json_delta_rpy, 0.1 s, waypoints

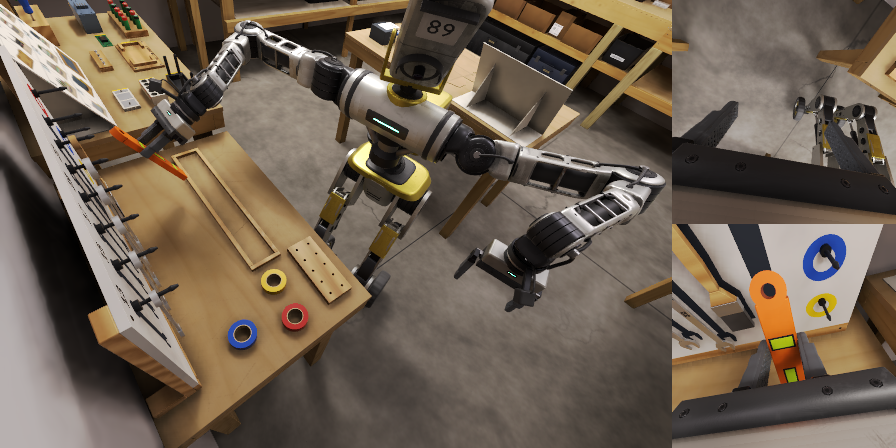R 490 -456 210, 84 -23 -49, -26 -97 0, 33. L 286 391 212, 0 0 -100, 0 -100 0, 110. Base. Camera 752 215 760, -56 -25 -79, -57 81 16

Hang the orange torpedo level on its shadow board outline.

{"right": {"position": {"x": 24.8, "y": 4.5, "z": 35.2}, "rotation": {"roll": -3.6, "pitch": -14.1, "yaw": 0.4}, "grip": 0.00}, "left": {"position": {"x": 0.3, "y": 0.2, "z": 0.0}}, "base": {"forward": 0.4, "left": -0.2, "turn_left": 0.0}}
